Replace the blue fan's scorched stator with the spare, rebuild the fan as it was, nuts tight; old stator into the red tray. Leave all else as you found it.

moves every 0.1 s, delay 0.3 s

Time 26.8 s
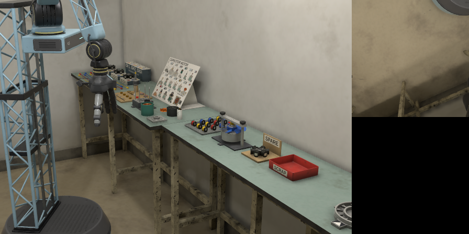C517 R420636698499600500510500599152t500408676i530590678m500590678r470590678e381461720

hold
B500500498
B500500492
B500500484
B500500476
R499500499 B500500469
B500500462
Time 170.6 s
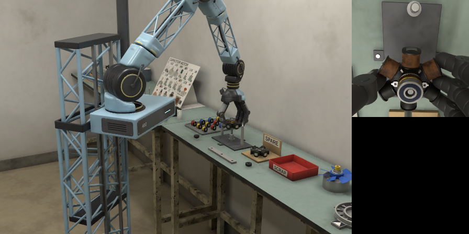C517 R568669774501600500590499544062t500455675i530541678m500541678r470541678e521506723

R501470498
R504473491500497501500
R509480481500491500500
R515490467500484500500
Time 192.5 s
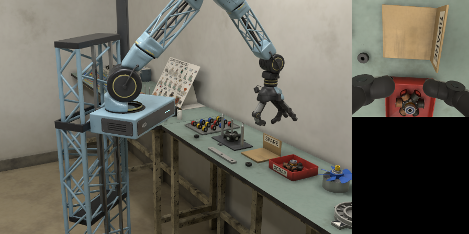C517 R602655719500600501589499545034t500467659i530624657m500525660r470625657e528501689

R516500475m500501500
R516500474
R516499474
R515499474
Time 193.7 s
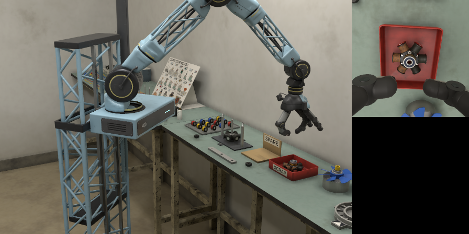C517 R620656688500600500589500545030t500472658i530624657m500526660r470625657e536508673

R501520497
R500518499
R500515500
R499511500
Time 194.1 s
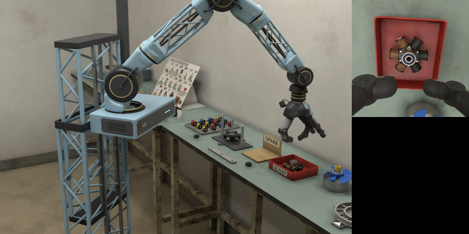C517 R622663685500600500590500544030t500472658i530624657m500526660r470625657e540513671

R500508500
R500504500
hold
hold
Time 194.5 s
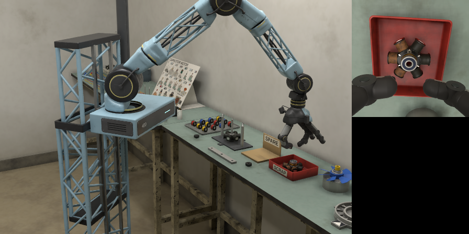C517 R622669685500600500590500545030t500472658i530624657m500526660r470625657e543516671

R499511499
R499522499
R499529500
R500527501
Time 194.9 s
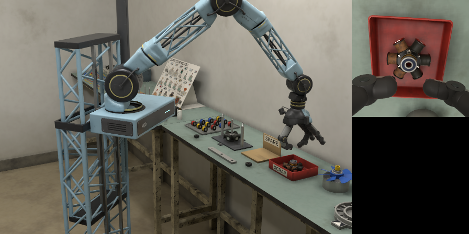C517 R622670685500600500590500545030t500472658i530624657m500526660r470625657e543517672

R499523500
R500516500
R500508500
R500502500
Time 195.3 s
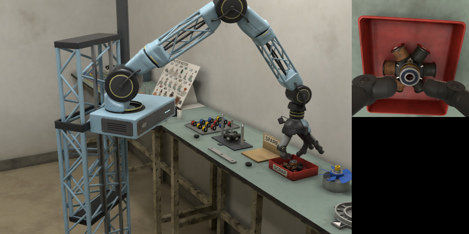C517 R622682685500600500590500544030t500472658i530624657m500526660r470625657e548523672

hold
hold
hold
R501499499
hold
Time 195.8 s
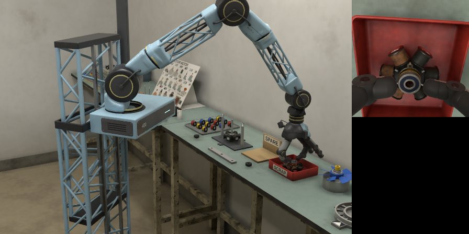C517 R622685685500600500590500545030t500472658i530624657m500526660r470625657e550526672

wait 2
Rt500503500m500497500
Rt500505500m500495500
hold
Rt500504500m500495501
Rt500503500m500495501
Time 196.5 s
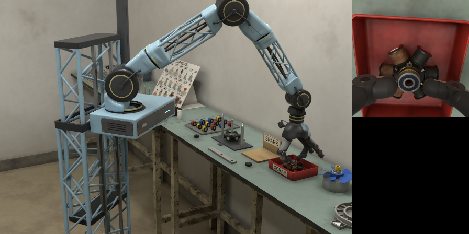C517 R622685685500600500590500545030t500472658i530624657m500525660r470625657e550526672

Rt500499499i500499501m500498499r500499501
Rt500500498i500494505m500497497r500494505
Ri500493506m500498497r500493506
R500495500t500503499i500492506m500496499r500492506
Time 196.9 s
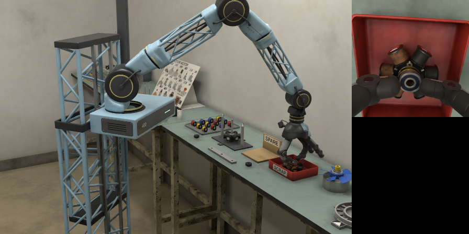C517 R622685685500600500590500545022t500476659i530624657m500521661r470625657e550526672

R500484500i500492506r500492506
R499473498500502500500i500493505r500493505
R496468496500506500500m500496498
R492473491501514500500
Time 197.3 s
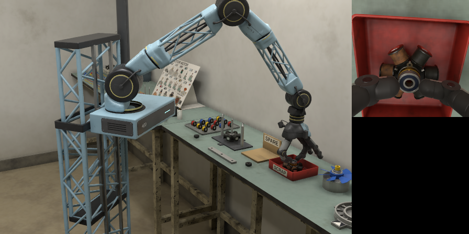C517 R622685685500600500590500545022t500475658i530618662m500520660r470618662e550525672

R486484484501524500500
R481494477500536501500
R476499472500545501500
R473500469500551500500
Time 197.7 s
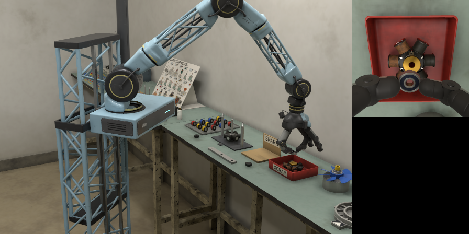C517 R620673683501600500594499535022t500475658i530612667m500521661r470612667e544517672

R471499466500553500500
R472500468500551500500
R475502471500546500500
R480509476500538501500
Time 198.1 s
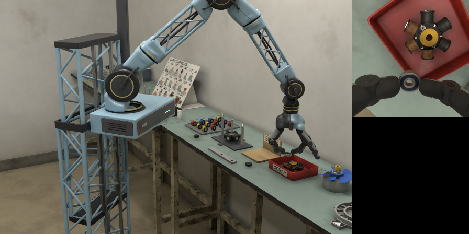C517 R611671672501600500596499473022t500475658i530612667m500520661r470612667e539511675

R485520483500528501500
R491532490500517500500
R496540495
R499538499500501500500
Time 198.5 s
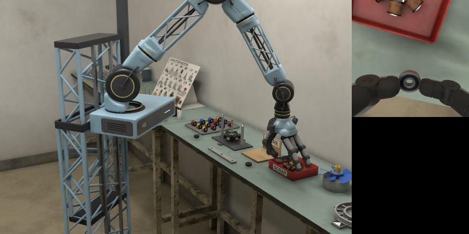C517 R600673660501600500558500418022t500475658i530612667m500520660r470612667e536508677

R500529500
R500520500
R500514500
R500510500
